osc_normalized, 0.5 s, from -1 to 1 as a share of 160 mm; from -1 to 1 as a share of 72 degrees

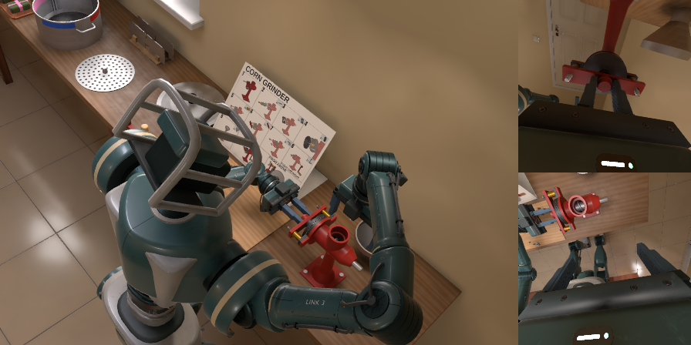R 340 -240 1209, 0 0 -100, 0 -100 0, 110. L 431 -51 949, 1 -100 0, 100 1 -1, 27. Base. Camera -320 -521 2154, 48 43 -76, 74 -66 10

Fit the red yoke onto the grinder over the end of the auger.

[0.000, 0.000, 0.000, 0.000, 0.000, 0.000, -1.00, 0.008, 0.016, -0.006, 0.000, 0.000, 0.000, 0.32, 0.000, 0.000, 0.000]
